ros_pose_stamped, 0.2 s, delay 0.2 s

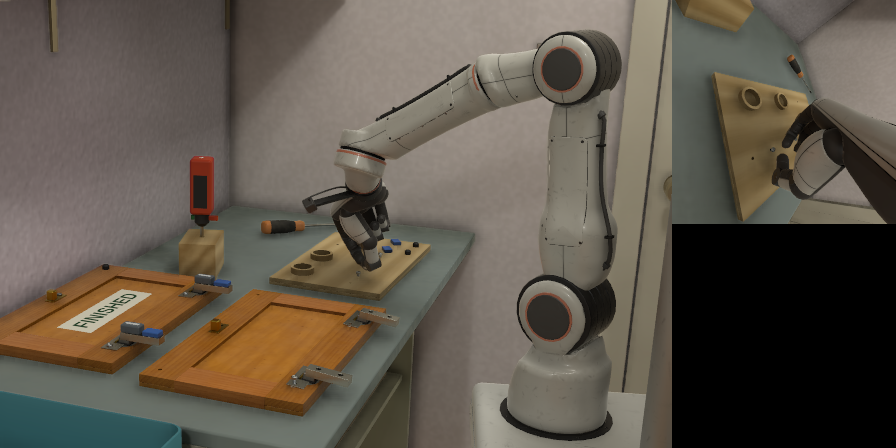R 385 -359 831, -31 -14 -94, 41 -91 0, 3, tips 24 49 155, 26 85 157, 9 62 105, -14 57 94, -30 55 84. Camera 274 1383 1391, 10 -96 -26, -99 -11 3
pose: {position: {x: 0.3850, y: -0.3591, z: 0.8312}, orientation: {x: 0.963, y: 0.207, z: -0.168, w: 0.039}}
gripper: {position: 0.0033}
thumb: {thumb_x: 0.0240, thumb_y: 0.0487, thumb_z: 0.1546}
index: {index_x: 0.0256, index_y: 0.0849, index_z: 0.1572}
middle: {middle_x: 0.0088, middle_y: 0.0618, middle_z: 0.1053}
ring: {ring_x: -0.0142, ring_y: 0.0571, ring_z: 0.0936}
little: {little_x: -0.0302, little_y: 0.0554, little_z: 0.0844}

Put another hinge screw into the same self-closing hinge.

pose: {position: {x: 0.3947, y: -0.3538, z: 0.8231}, orientation: {x: 0.962, y: 0.207, z: -0.172, w: 0.038}}
gripper: {position: 0.0027}
index: {index_x: 0.0255, index_y: 0.0847, index_z: 0.1570}
middle: {middle_x: 0.0087, middle_y: 0.0620, middle_z: 0.1054}
ring: {ring_x: -0.0143, ring_y: 0.0580, ring_z: 0.0936}
little: {little_x: -0.0304, little_y: 0.0554, little_z: 0.0845}
